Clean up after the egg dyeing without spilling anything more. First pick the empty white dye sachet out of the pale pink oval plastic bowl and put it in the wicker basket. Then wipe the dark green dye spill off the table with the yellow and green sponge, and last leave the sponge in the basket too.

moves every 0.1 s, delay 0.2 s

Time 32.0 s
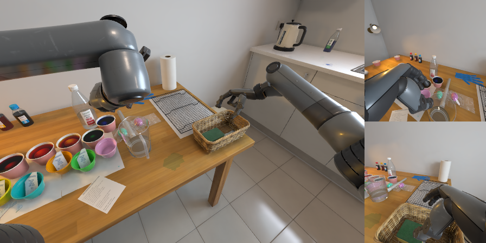C540 R544595383447581476448491585070t517504623i527590625m506591624r487541567e582558287 L448563344503582557598509482031t517477623i526430625m506430624r487459567e388524287

hold
hold
hold
hold
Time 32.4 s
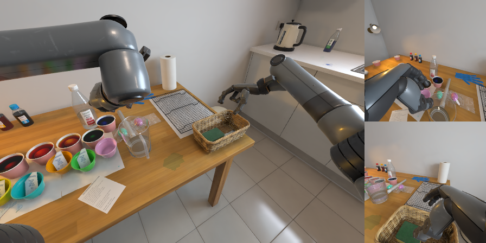C540 R546592384447581476448492585070t517504623i527590625m506591624r487541567e580556288 L448563344503582557598509482031t517477623i526430625m506430624r487459567e388524287

hold
hold
hold
hold
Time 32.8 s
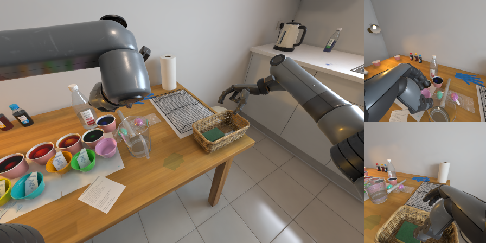C540 R546592384447581476448492585070t517504623i527590625m506591624r487541567e580556288 L448563344503582557598509482031t517477623i526430625m506430624r487459567e388524287

hold
hold
hold
hold
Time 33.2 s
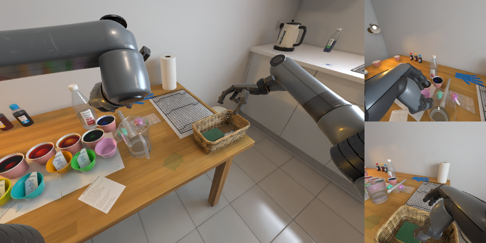C540 R546592384447581476448492585070t517504623i527590625m506591624r487541567e580556288 L448563344503582557598509482031t517477623i526430625m506430624r487459567e388524287

hold
hold
hold
hold
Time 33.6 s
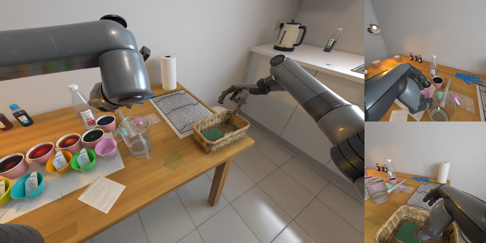C540 R546592384447581476448492585070t517504623i527590625m506591624r487541567e580556288 L448563344503582557598509482031t517477623i526430625m506430624r487459567e388524287

done
